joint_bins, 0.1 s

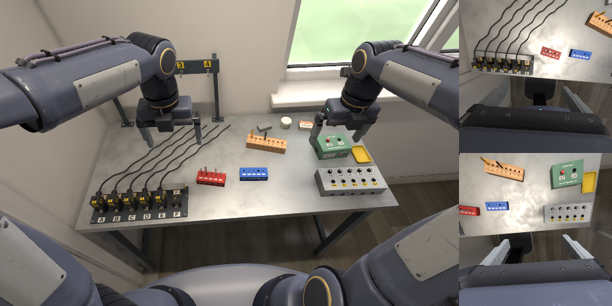R joints 14 12 10 94 -23 74 2, 429 -319 287, 0 0 -100, 0 -100 0, 110. L joints -27 22 -2 91 -18 77 31, 434 101 311, 0 0 -100, 0 -100 0, 110. Torso joints 540. Camera 47 -7 747, 61 -5 -79, -8 -100 0

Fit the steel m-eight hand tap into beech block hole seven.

128 128 128 128 128 128 128 234 128 128 128 127 128 129 128 255 128
